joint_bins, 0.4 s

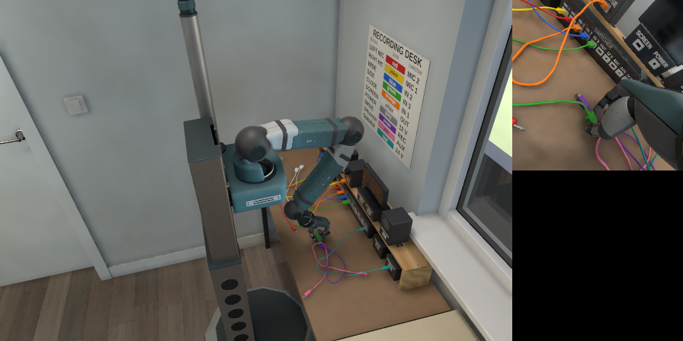R joints -6 91 131 -79 0, 298 40 21, 0 0 -100, 99 10 0, 14, tips 15 26 124, 15 68 125, 7 43 74. Torso joints 802. Base. Camera -82 -1003 1219, 11 79 -60, 97 -21 -9

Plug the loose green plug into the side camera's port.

128 129 127 128 128 23 128 131 128 128 125 128 128 128 128 128 128 128 128
